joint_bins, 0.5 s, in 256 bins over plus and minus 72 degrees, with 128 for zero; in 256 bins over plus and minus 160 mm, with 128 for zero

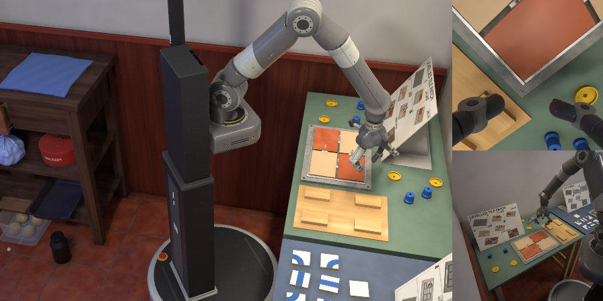R joints 41 32 9 111 -17 40 -51, 491 -286 99, 5 -1 -100, 98 21 4, 50, tips 0 -39 164, 30 124 157, 0 35 162, -30 119 162. Torso joints 823. Base. Camera -595 -1475 1390, 31 71 -63, 92 -40 1

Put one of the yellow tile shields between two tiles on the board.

123 136 122 112 132 135 143 84 128 126 125 128 130 127 128 132 128 128 128 129 128 128 128 128
